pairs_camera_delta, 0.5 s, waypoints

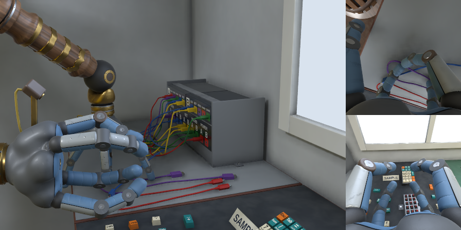R -61 72 563, 97 1 22, 11 85 -52, 55, tips 0 -37 179, 37 0 178, 0 38 178, -38 0 179. L -175 175 990, 4 97 23, -13 -22 97, 0, tips 0 7 164, 116 0 177, 0 -8 164, -116 0 177. Base. Camera 1209, -3 -97 -23

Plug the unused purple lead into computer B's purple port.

R: position x=+0 y=+0 z=+0 grip=+1 thumb thumb_x=+0 thumb_y=-1 thumb_z=+0 index index_x=+0 index_y=+0 index_z=+0 middle middle_x=+0 middle_y=+0 middle_z=+0 ring ring_x=+0 ring_y=+0 ring_z=+0 | L: position x=-1 y=-6 z=-1 rotation rx=+0.0 ry=+0.1 rz=+0.3 grip=+29 thumb thumb_x=+0 thumb_y=+17 thumb_z=-1 index index_x=+29 index_y=+0 index_z=-19 middle middle_x=+0 middle_y=-16 middle_z=-2 ring ring_x=-30 ring_y=+0 ring_z=-19
